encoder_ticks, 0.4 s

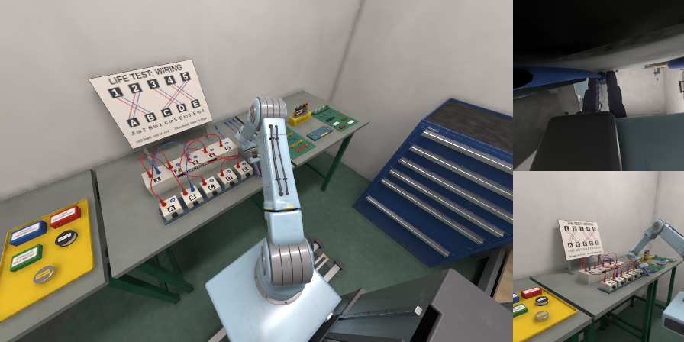R joints 31 56 13 88 -52 106 -35, 445 -209 864, -76 12 -64, -16 -99 0, 11. Torso joints 512. Base. Camera 3 138 1498, 54 -40 -74, -60 -80 0
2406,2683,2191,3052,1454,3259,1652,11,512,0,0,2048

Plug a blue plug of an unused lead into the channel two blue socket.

2420,2627,2192,3064,1428,3315,1603,0,511,0,0,2048
